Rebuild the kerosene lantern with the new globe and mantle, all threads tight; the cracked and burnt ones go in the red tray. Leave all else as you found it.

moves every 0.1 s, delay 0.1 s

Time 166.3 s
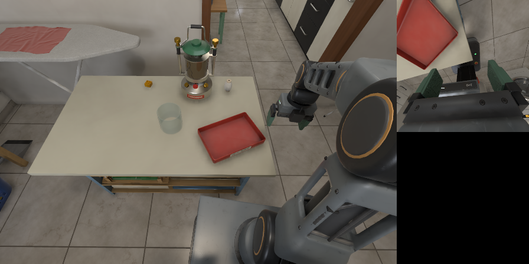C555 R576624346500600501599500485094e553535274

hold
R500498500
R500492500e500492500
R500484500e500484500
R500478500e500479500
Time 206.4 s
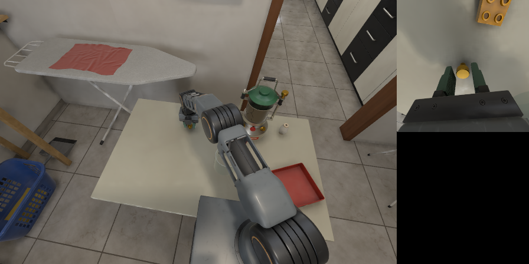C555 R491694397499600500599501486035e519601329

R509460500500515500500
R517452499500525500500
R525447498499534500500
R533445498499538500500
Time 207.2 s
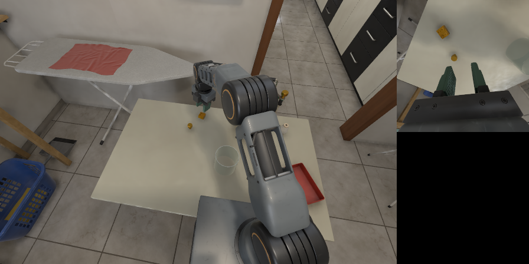C555 R510655395500600501563501422035e530569321

R546452498499533500500
R548453498499533499500
R550454498500532499500
R552456498500533500500
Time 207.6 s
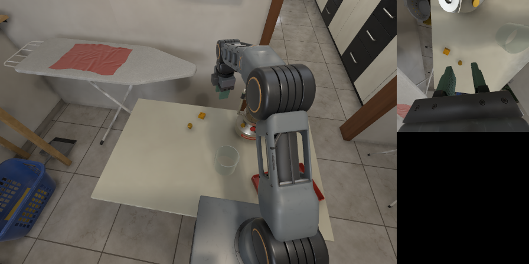C555 R530634394499600500519500402035e540558314

R553459497500534500500
R554462497500535500500
R555465497500536499500
R555471497499537499500
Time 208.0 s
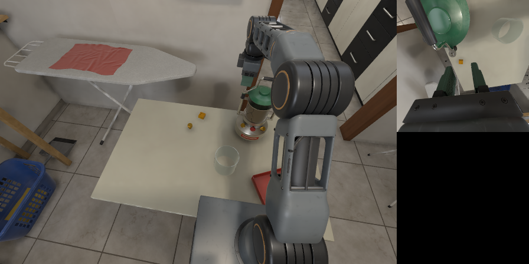C555 R552616393499600501470501405035e550553309

R552478497499537500500
R546487498500535500500
R541494498500534499500
R535502498500532499500
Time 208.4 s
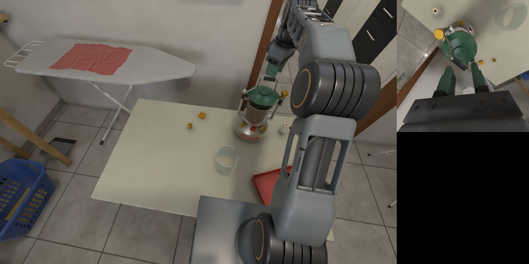C555 R574606392499600501425500434035e558553308

R530509499500531500500
R524517499500528500500
R519523499500525500500
R514529499500518499500
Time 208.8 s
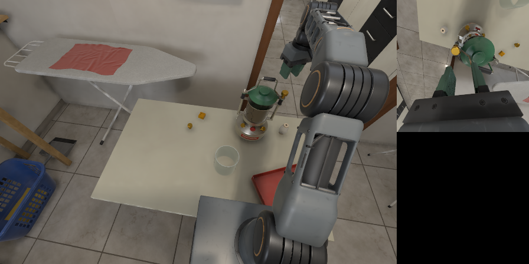C555 R587610391500600501404500473035e563555310

R510533499500512499500
R505529499500507500500
R502520500
R500513500
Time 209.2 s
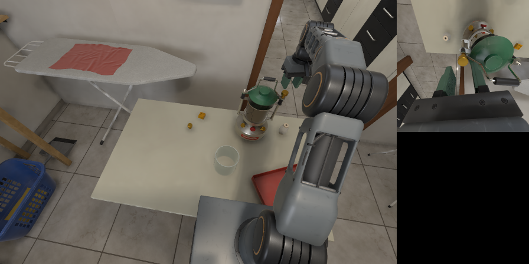C555 R592622390500600500400500494035e565558311

R500508500
R500503500
hold
hold
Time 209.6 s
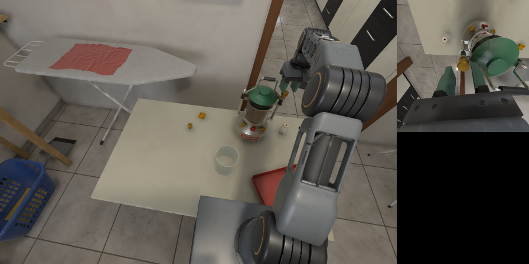C555 R592626390500600501400500494035e566558312

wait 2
R500505500
R500510500
R500512500
R500509500
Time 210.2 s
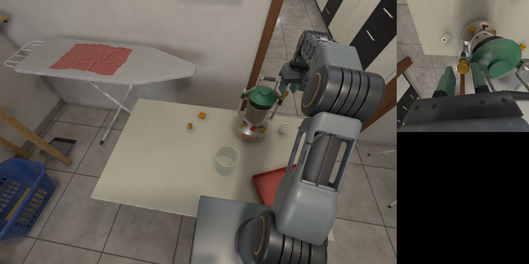C555 R592629391500600501400500494035e566559312

R499506499
R500504499
hold
hold
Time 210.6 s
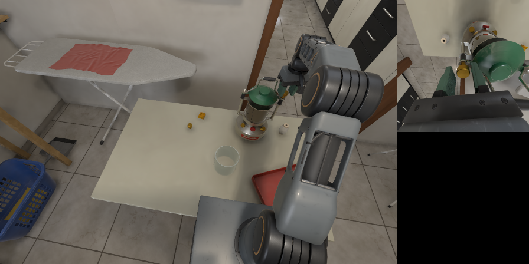C555 R592631390500600501400500494035e566559313

R500500500500500500465
hold
hold
hold
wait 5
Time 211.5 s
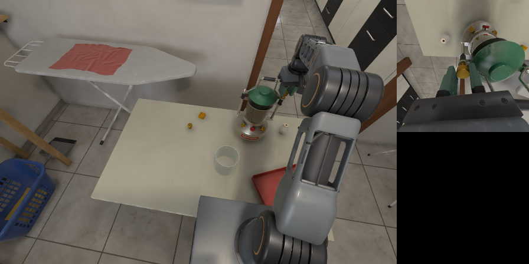C555 R592631390500600501400500494025e566559313

hold
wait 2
R501500501500476500500
R501500501500453500500
R500500501500442500500
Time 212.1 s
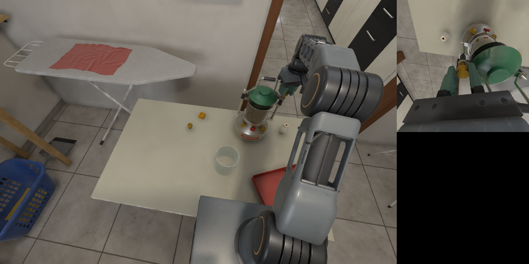C555 R592631390500600500404500472025e566559313

R500500501500441500500
R500500501501440500500
R500500501501441500500
R500500500500442500500
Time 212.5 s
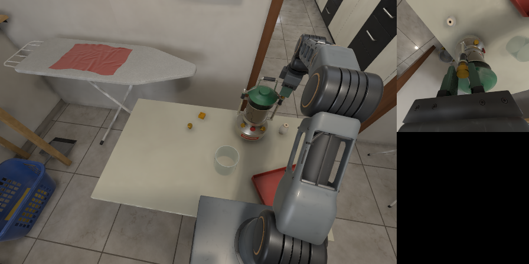C555 R592631390500600501458501409025e566559313

R500500500500442500500
R500500500500441500500
R500500500500441500500
R500500499500441500500
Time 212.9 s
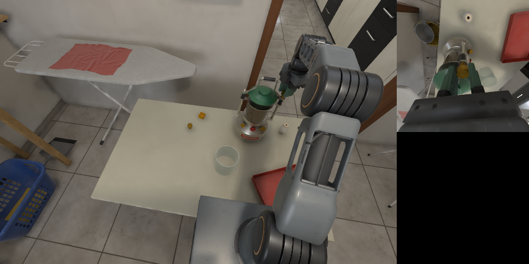C555 R592631391500600501540501408025e566559313

R500500499500441500500
R500500499499441500500
R500500499499442500500
R500500499500442500500
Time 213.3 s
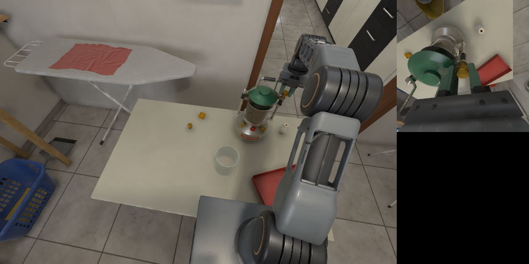C555 R592631391500600501595500470025e566559313

R500500499500442500500
R500500499499441500500
R500500499499442500500
R501500499500442500500
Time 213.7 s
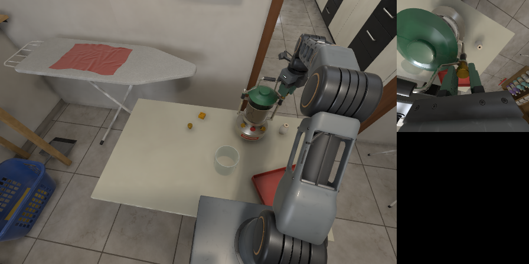C555 R591631391500600500586499551025e566559313

R501500499500441500500
R501500499500441500500
R501500499499441500500
R501500499499442500500
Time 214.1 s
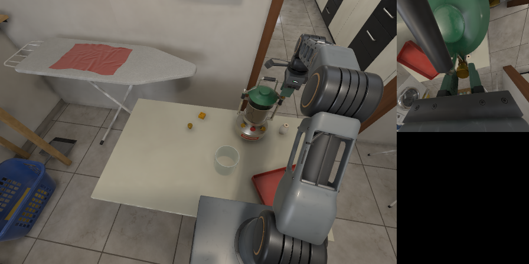C555 R591631390500600501518499598025e566559312

R501500499500442500500
R501500500500442500500
R501500500500445500500
R501500500500465500500
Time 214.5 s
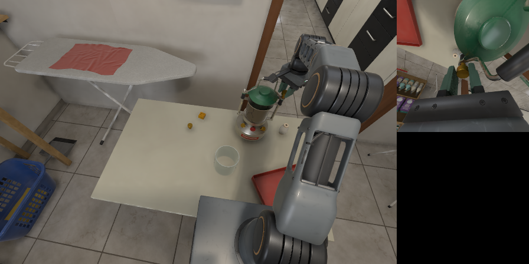C555 R591631390500600501439500580025e566559312

R501500500500486500500
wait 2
R501500500500500500510
R501500500500500500507
hold
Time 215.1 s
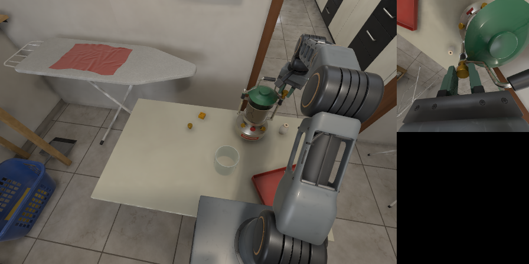C555 R591631390500600501423500564025e566559312

hold
hold
hold
R500499500500504500500
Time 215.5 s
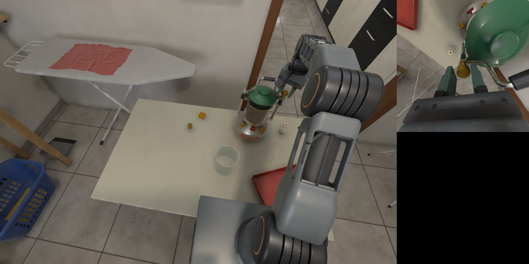C555 R592631390500600501423500564032e566559312

R500499500500524500500
R500498500500546500500
R500498500500557500500
R500498500500558500500
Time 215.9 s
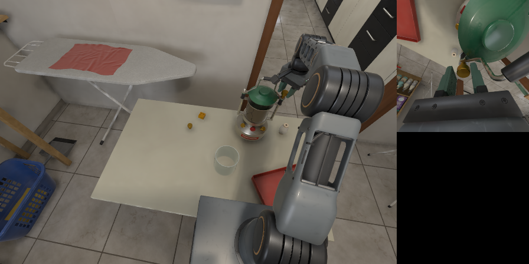C555 R592631390500600501449500586032e566559312

R500499500500558500500
R500500500500559500500
R500500500500559500500
R500500500499558500500
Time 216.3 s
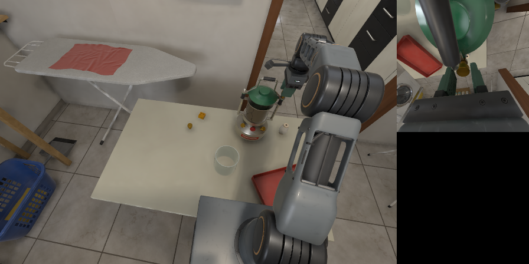C555 R592630390500600501530499595032e566559312

R500500500499558500500
R500500500500558500500
R500500500500559500500
R500500500500559500500
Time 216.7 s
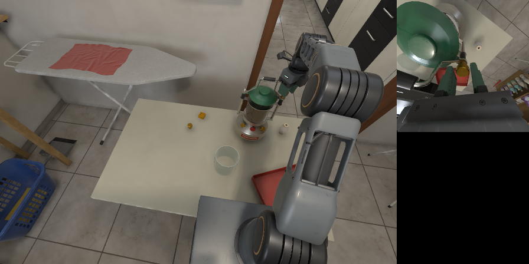C555 R592630390500600500592500540032e566559312

R500500500500559500500
R500500500500558500500
R500500500500559500500
R500500500500558500500
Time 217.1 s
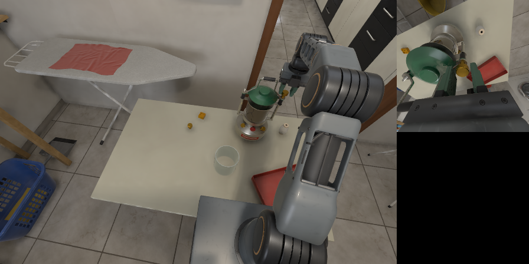C555 R592630390500600501590500457032e566559312

R500500500500559500500
R500500500500559500500
R500501500500558500500
R500502500500558500500
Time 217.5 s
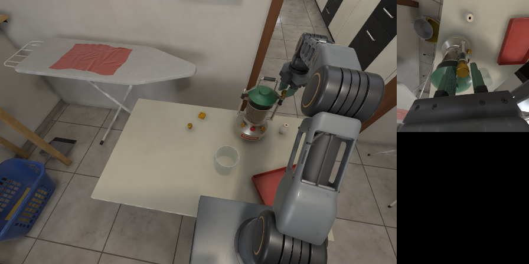C555 R592630390500600501528501404032e566559312

R500502500500559500500
R500501500500555500468
R500501500500535500500
hold
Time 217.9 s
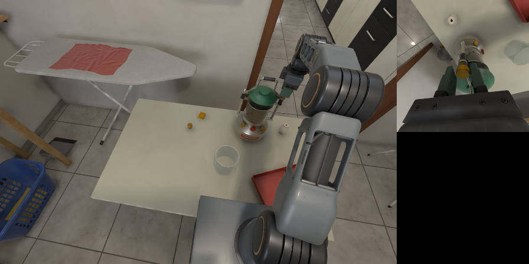C555 R592631390500600501447501415032e566559312

hold
hold
hold
hold
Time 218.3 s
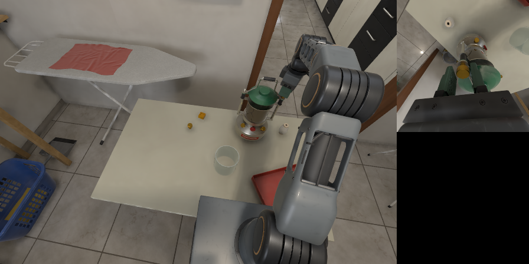C555 R592631390500600501438501421032e566559312

hold
R500499500499497500500
R500499500499477500500
R500499500500455500500
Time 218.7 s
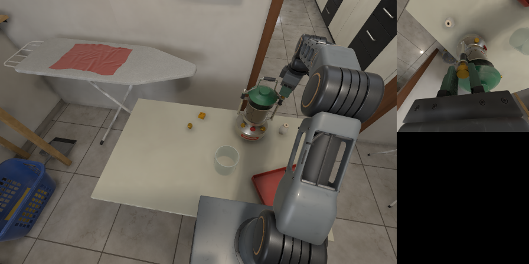C555 R592631390500600501440501420024e566559312

R500499500500443500500
R500499500500441500500
R500499500500442500500
R500499500500442501500
